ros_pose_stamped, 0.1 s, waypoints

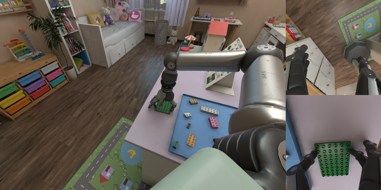R 459 -397 20, 2 0 -100, 77 63 1, 85, tips 0 -53 145, 23 82 143, 0 50 147, -23 83 143. L 421 556 232, 0 0 -100, 0 -100 0, 126, tips 0 76 145, 23 -74 147, 0 -74 147, -23 -74 147. Base. Head -32 43. Camera 124 -43 574, 62 -38 -69, -52 -85 0
right_pose: {position: {x: 0.4590, y: -0.3965, z: 0.0201}, orientation: {x: 0.428, y: 0.904, z: 0.001, w: 0.008}}
right_gripper: {position: 0.0846}
right_thumb: {thumb_x: 0.0000, thumb_y: -0.0526, thumb_z: 0.1447}
right_index: {index_x: 0.0230, index_y: 0.0820, index_z: 0.1426}
right_middle: {middle_x: 0.0000, middle_y: 0.0498, middle_z: 0.1467}
right_ring: {ring_x: -0.0230, ring_y: 0.0829, ring_z: 0.1430}
left_pose: {position: {x: 0.4209, y: 0.5563, z: 0.2317}, orientation: {x: 1.000, y: 0.000, z: -0.001, w: 0.000}}
left_gripper: {position: 0.1261}
left_thumb: {thumb_x: 0.0000, thumb_y: 0.0757, thumb_z: 0.1449}
left_index: {index_x: 0.0230, index_y: -0.0741, index_z: 0.1465}
left_middle: {middle_x: 0.0000, middle_y: -0.0741, middle_z: 0.1465}
left_ring: {ring_x: -0.0230, ring_y: -0.0741, ring_z: 0.1465}
base: {forward: 0.0000, left: 0.0000, turn_left: 0.000}
head: {pan: -0.550, tilt: 0.759}

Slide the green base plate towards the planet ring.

right_pose: {position: {x: 0.4235, y: -0.3396, z: 0.0201}, orientation: {x: 0.422, y: 0.906, z: 0.002, w: 0.002}}
right_gripper: {position: 0.0699}
right_thumb: {thumb_x: 0.0000, thumb_y: -0.0472, thumb_z: 0.1449}
right_index: {index_x: 0.0230, index_y: 0.0830, index_z: 0.1424}
right_middle: {middle_x: 0.0000, middle_y: 0.0410, middle_z: 0.1468}
right_ring: {ring_x: -0.0230, ring_y: 0.0830, ring_z: 0.1429}
left_pose: {position: {x: 0.4209, y: 0.5561, z: 0.2316}, orientation: {x: 1.000, y: 0.000, z: -0.001, w: 0.000}}
base: {forward: 0.0006, left: 0.0003, turn_left: 0.000}
head: {pan: -0.540, tilt: 0.759}
